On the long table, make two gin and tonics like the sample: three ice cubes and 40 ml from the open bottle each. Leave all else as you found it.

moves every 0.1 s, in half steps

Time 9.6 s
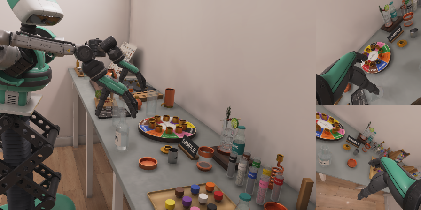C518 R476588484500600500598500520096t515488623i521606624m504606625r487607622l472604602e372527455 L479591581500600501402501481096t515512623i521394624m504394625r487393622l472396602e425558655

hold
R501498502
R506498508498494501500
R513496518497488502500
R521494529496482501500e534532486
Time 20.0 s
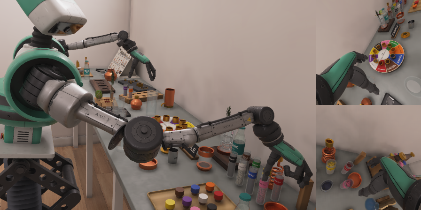C518 R606616443500600500599500487086t515496625i524597625m506598625r490540566l479539559e502580417 L488585618500600500402500521096t515512623i521394624m504394625r487393622l472396602e385557612

R500500500
hold
hold
R501502502498492501500
R501506502498482501500
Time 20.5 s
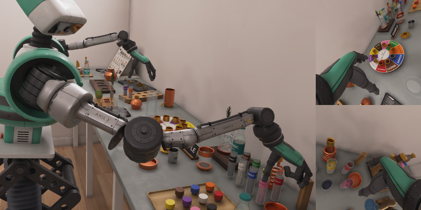C518 R607616443500600500600500491086t515496625i524597625m506598625r490540566l479539559e502580417 L488585618500600500402500521096t515512623i521394624m504394625r487393622l472396602e385557612

R501510504500474500500
R502516506500470500500
R503526505500476500500
R502538503500482500500
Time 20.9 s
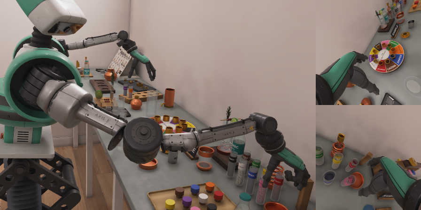C518 R607621444500600499599500510086t515496625i524597625m506598625r490540566l479539559e502580417 L488585618500600500402500521096t515512623i521394624m504394625r487393622l472396602e385557612

R501552502
R500560500
R500564500
R500560500500500500500
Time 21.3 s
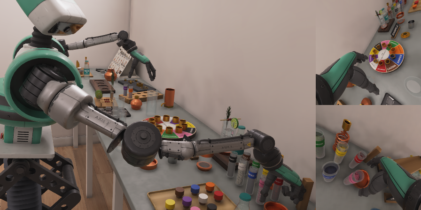C518 R607634444500600499599500513086t515496625i524597625m506598625r490540566l479539559e501584419 L488585618500600500402500521096t515512623i521394624m504394625r487393622l472396602e385558612

R498550501
R500534500t500502500i500497500m500497500
R500518500t500504500i500495500m500495500
R500506500i500495500m500495500
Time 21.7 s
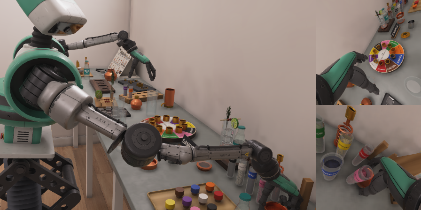C518 R607641444500600499599501513079t515499625i524593625m506594625r490540566l479539559e501586422 L488585618500600500402500521096t515512623i521394624m504394625r487393622l472396602e385557612

Rt500504500i500495500m500495500
Rt500504500i500495500m500495500
Ri500495500m500495500
Rt500503500i500495500m500495500
